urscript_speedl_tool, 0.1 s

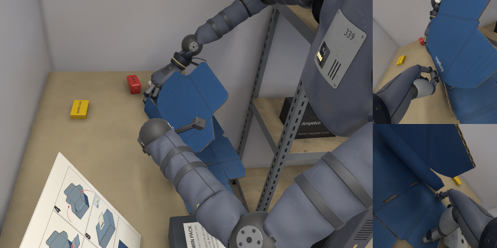R -26 710 1007, -3 100 0, -86 -3 -52, 96, tips 13 -13 122, 24 106 124, 6 106 125, -10 40 67, -22 39 59. L -1 660 669, 22 97 9, 32 1 -95, 0, tips 33 -77 96, 30 -86 126, 5 -40 64, -10 -37 59, -22 -38 54. Base. Camera 723, 5 63 78, 100 -8 0

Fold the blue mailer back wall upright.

speedl(in_tool([0.000, 0.000, 0.000, 0.00, 0.00, 0.00]), a=5) # right
rq_move(18) # right
set_thumb([0.010, -0.011, 0.000]) # right
set_index([0.000, 0.000, 0.000]) # right
set_middle([0.000, 0.000, 0.000]) # right
set_ring([0.000, 0.000, 0.000]) # right
set_little([0.000, 0.000, 0.000]) # right
speedl(in_tool([-0.103, 0.039, 0.006, 0.04, 0.25, 0.01]), a=5) # left
rq_move(255) # left
set_thumb([0.000, 0.000, 0.000]) # left
set_index([-0.023, -0.024, -0.009]) # left
set_middle([0.000, 0.000, 0.000]) # left
set_ring([0.000, 0.000, 0.000]) # left
set_little([0.000, 0.000, 0.000]) # left
set_base([0.000, 0.000, 0.00])
